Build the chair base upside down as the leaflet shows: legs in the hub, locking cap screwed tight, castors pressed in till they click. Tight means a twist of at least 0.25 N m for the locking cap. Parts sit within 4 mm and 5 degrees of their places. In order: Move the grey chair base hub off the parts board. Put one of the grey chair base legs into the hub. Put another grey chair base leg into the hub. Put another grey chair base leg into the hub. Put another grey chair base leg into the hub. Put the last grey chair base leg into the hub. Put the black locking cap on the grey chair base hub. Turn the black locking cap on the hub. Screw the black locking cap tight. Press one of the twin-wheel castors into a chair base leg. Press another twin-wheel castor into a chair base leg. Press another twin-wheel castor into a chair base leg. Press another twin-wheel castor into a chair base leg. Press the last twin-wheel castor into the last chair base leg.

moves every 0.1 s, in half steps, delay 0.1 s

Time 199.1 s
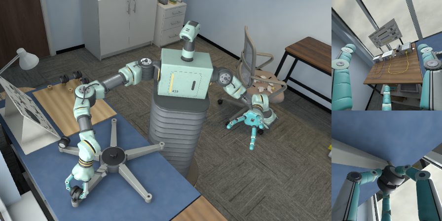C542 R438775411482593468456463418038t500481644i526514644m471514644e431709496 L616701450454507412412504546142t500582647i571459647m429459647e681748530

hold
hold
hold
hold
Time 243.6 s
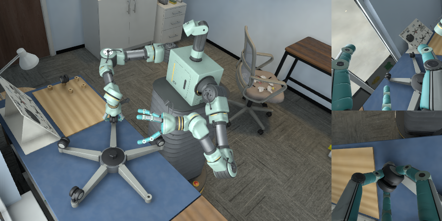C542 R459773533495594534512534407035t500486645i527515646m472516646e446704581 L499701452400507495496504600142t500582647i571459647m429459647e602747437

R499498504
hold
hold
hold
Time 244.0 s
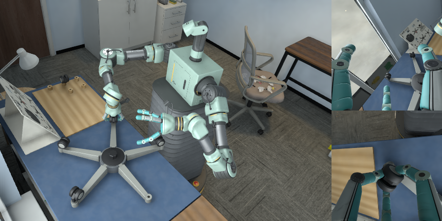C542 R459773533496594534512535407035t500486645i528514646m472515646e446704580 L499701451400508495496504600142t500582647i571459647m429459647e602747437

hold
R501496504
R501492504
R501490504
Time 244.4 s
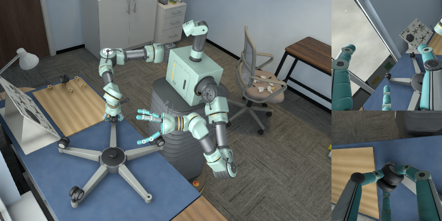C542 R459773533495594534512534407035t500486645i528514646m472515646e446704581 L499701451400508495496504600142t500582647i571459647m429459647e602747437

hold
R501490504
hold
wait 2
R501496502
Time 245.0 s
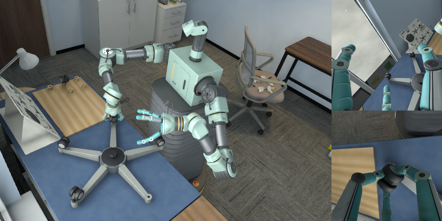C542 R459772534496594534512534407035t500487644i527515646m472515646e445703581 L499701451400508495496504600142t500582647i571459647m429459647e602747437

hold
hold
hold
hold
R501496502
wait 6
R501498502t500518490i471485485m528484486
Rt500507497i488494496m512494496
Rt500499500i501500500m499500500
Rt500498500i502501500m499501500
Rt500497499i502501500m498501500
Rt500497500i503502500m498502500
Rt500479501i509506500m490506500
Rt500472501i512508500m487508500
